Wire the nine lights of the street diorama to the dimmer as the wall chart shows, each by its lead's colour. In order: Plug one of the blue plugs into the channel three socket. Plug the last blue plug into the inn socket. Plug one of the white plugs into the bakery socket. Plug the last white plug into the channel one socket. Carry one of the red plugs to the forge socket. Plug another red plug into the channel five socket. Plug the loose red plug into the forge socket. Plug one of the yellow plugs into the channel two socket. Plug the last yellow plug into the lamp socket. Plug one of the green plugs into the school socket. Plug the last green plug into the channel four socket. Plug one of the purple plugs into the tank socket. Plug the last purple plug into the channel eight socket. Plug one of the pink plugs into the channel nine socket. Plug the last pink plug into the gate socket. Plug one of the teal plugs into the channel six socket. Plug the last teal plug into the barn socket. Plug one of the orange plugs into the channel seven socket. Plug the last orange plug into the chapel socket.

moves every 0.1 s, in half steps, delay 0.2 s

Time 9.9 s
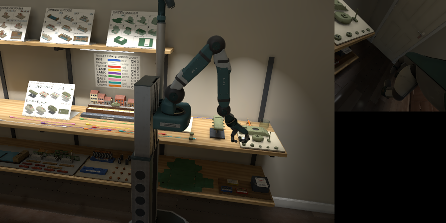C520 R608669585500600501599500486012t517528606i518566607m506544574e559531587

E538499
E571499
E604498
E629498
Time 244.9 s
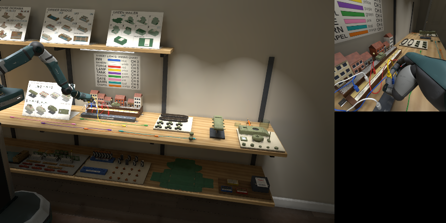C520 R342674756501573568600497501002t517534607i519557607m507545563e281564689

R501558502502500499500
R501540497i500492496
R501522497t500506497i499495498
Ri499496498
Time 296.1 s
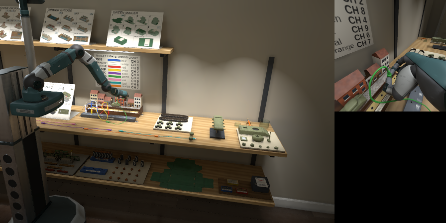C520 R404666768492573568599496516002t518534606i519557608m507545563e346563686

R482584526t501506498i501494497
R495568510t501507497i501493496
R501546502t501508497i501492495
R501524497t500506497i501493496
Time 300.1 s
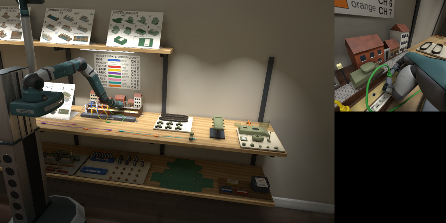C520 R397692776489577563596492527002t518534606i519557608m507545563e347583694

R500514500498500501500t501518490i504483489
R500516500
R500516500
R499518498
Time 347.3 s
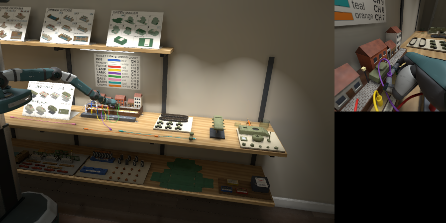C520 R385687779502573569600496502001t517536607i519558608m506545562e302601692

R500502500497498499500t502515491i502486492
R500504500493496498500t502514492i503488493
R500504500490494497500t501512493i502489494
R500504500490492495500i501490495
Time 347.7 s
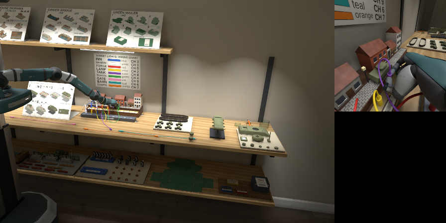C520 R385688779502574568600495503001t517536607i518558608m506545562e302601692

R497506499487490494500t501507496i497493496
R497508499488490496500t502506497i500494497
R500506500490492497500t502507496
R500504500493494498500i501493496
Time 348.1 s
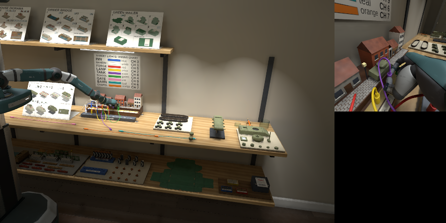C520 R384689778500579561599492509001t517536607i519558608m506545562e302602692

Rt501509496
Rt501509495i501492495
R500502500500500500500
hold
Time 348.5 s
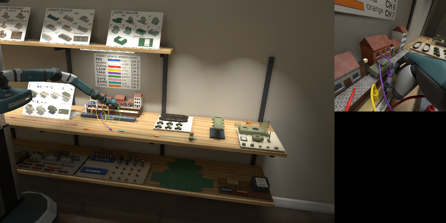C520 R384690778500582557599491513001t517536607i518558608m506545562e302602692

hold
R498504501
R498508501
R498510501
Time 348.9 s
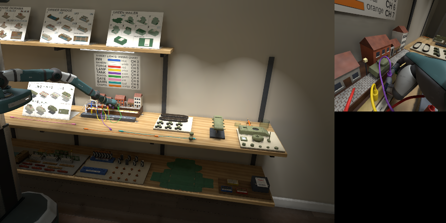C520 R384690778500582557599491513001t517536607i518558608m506545562e302602692

R498510501
R498508501
hold
hold
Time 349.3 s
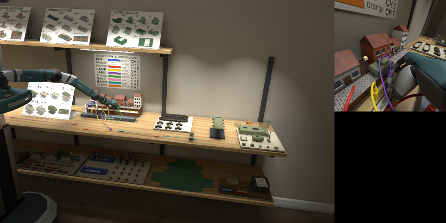C520 R384691778500582557599491513001t517536607i518558608m506545562e302604692

hold
hold
R501506502t502514492i503488493m500500501
Rt503519489i504484490
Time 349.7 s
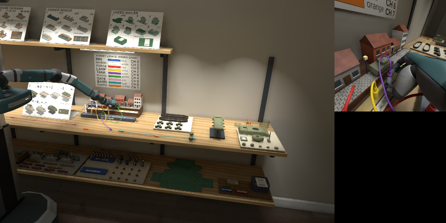C520 R384691778500582557599491513001t517536607i518558608m506545562e302604692

R501506502i502483489
R501506504
R501510502t503519488
R502512499
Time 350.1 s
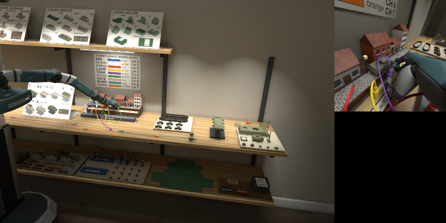C520 R384692778500582557599491513001t517536607i519558608m506545563e302604692

hold
hold
R501510502
R501512502
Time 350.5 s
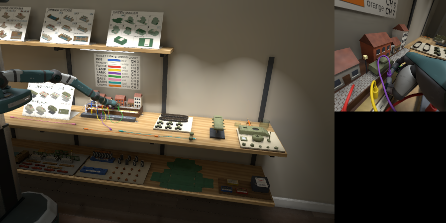C520 R384692778500582557599490513001t518535607i520558608m506545563e302605692

R500514500
R500516500
hold
R500518500
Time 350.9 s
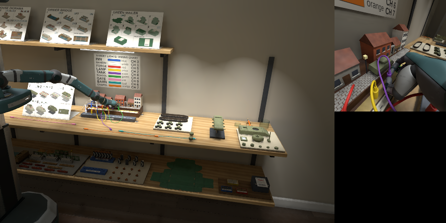C520 R384692778500582558599490513001t518535607i520558608m506545563e302605692

R500520500
R500520500
R501522502
R501522502
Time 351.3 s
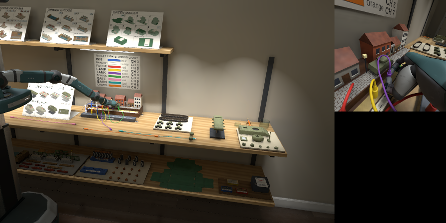C520 R384693778501582558599490513001t518535606i520558608m506545563e302606692

hold
hold
hold
R498524501
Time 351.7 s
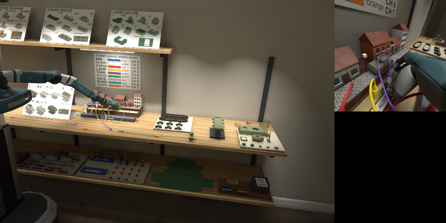C520 R384693778501582558599490513001t518535606i520558608m506545563e302606692

R498526501
R501526502
hold
R499520503
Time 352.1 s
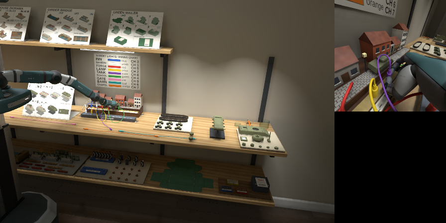C520 R384694778501582558599490513001t519535606i520558608m506545563e302607692

hold
hold
R499522503
R499524503
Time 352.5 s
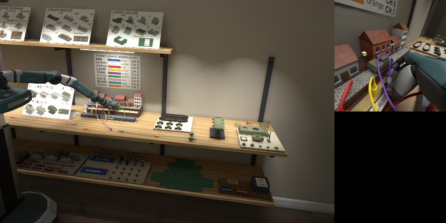C520 R385694778501582558599489513001t519535606i520558608m506545563e302607692

hold
R500524504
hold
hold
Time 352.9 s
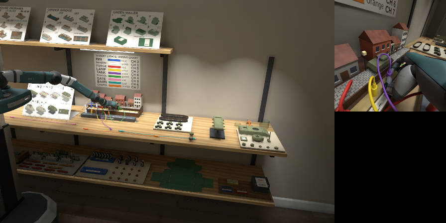C520 R385694777501582558598489514001t519535606i520558608m506545563e302608692

hold
R498508505
R498498505
R500496504t501513492i501488492m500499502
